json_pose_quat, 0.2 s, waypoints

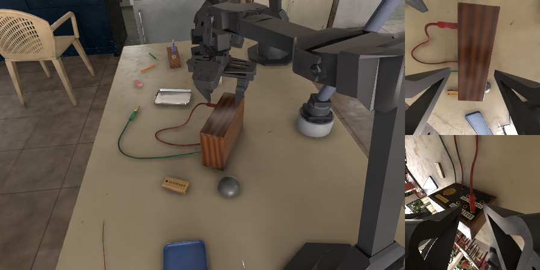R 307 -32 117, -12 68 -72, -25 -72 -64, 32. L 270 87 158, -1 1 -100, -95 31 1, 66. Camera 266 628 545, 8 -73 -68, -100 -6 -5
{"right": {"position": [0.307, -0.032, 0.117], "rotation": [0.359, -0.923, 0.095, 0.102], "gripper": 0.032}, "left": {"position": [0.270, 0.087, 0.158], "rotation": [0.001, 0.587, -0.809, -0.005], "gripper": 0.066}}

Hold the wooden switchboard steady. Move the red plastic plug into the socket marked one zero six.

{"right": {"position": [0.308, -0.032, 0.115], "rotation": [0.357, -0.925, 0.090, 0.098]}, "left": {"position": [0.271, 0.087, 0.157], "rotation": [0.000, 0.587, -0.810, -0.005]}}
